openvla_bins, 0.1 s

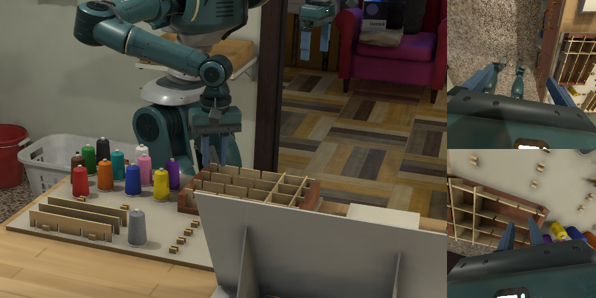R -21 26 1677, -3 93 36, -97 6 -22, 28. L 235 -252 1917, -3 93 36, -51 29 -81, 110. Base. Camera 772, 3 -93 -36

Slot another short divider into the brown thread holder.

111 129 125 128 115 123 65 128 128 128 128 128 128 255 128 128 128
